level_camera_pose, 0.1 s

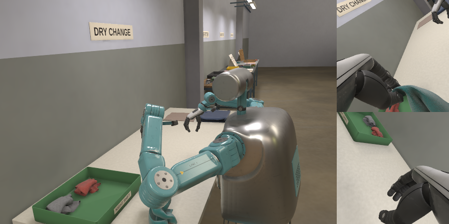R 126 536 1528, -5 100 -1, -100 -5 -8, 32, tips 16 23 124, 21 70 125, 4 71 126. L -105 401 1039, -11 95 28, 32 30 -90, 0, tips 13 -34 125, 21 -50 125, 2 -50 126. Base. Camera 1539, -1 26 96, 100 5 0
R531634632495600499400495492032t500500500i500500500m500500500 L474600510489595528532530410000t500500500i500500500m500500500 B500500500

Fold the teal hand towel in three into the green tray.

R532634632495600499400495492033i500501500 L477589513483593531540536416000t506468486i498522489m503510494
